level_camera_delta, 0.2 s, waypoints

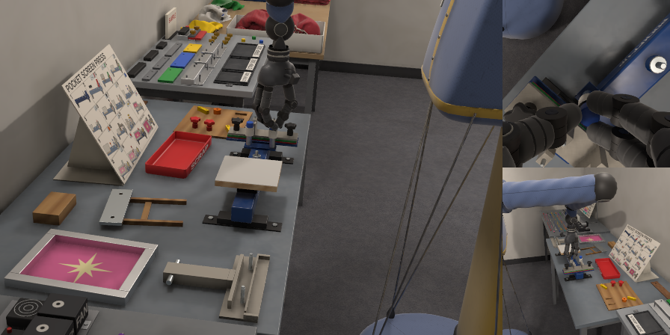R 98 659 1731, 1 100 -2, -84 0 -54, 4, tips 0 -16 177, 15 10 177, -15 12 177. Base. Camera 801, 2 42 91, 100 -5 0

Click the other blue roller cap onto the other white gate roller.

R500497501500500500496t500515494i500492497m500491497 B500500500
